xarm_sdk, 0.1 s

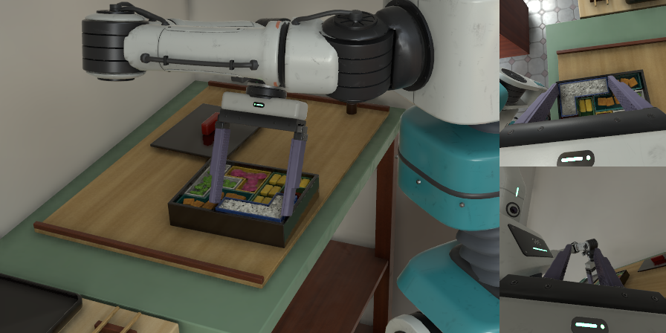R 263 -117 257, 22 89 39, 77 9 -63, 51. L 253 305 68, -32 35 -88, 74 67 0, 112. Base. Camera -769 734 748, 81 -34 -49, -42 -91 -5
right.set_servo_cartesian([262.5, -116.6, 256.6, -58.1, -42.1, -36.5])
right.set_gripper_position(335)
left.set_servo_cartesian([252.8, 304.9, 68.0, -179.8, -28.8, 132.0])
left.set_gripper_position(741)
base.move(0.0, 0.0, 0.0)

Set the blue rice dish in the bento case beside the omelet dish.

right.set_servo_cartesian([262.4, -116.7, 256.6, -58.0, -42.1, -36.5])
left.set_servo_cartesian([252.8, 304.8, 68.4, -179.7, -28.8, 131.9])
left.set_gripper_position(847)
